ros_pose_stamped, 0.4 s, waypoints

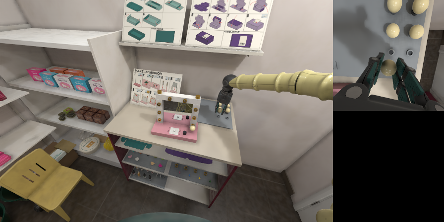R 891 -344 90, 6 -1 -100, -48 -88 -2, 32. Base. Camera 136 4 677, 78 4 -63, 5 -100 0
pose: {position: {x: 0.8910, y: -0.3444, z: 0.0895}, orientation: {x: -0.968, y: 0.249, z: -0.028, w: 0.004}}
gripper: {position: 0.0317}
base: {forward: 0.0000, left: 0.0000, turn_left: 0.000}

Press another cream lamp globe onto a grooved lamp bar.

pose: {position: {x: 0.7892, y: -0.2745, z: 0.1332}, orientation: {x: -0.947, y: 0.207, z: -0.246, w: -0.026}}
gripper: {position: 0.0000}
base: {forward: 0.0001, left: 0.0000, turn_left: 0.000}
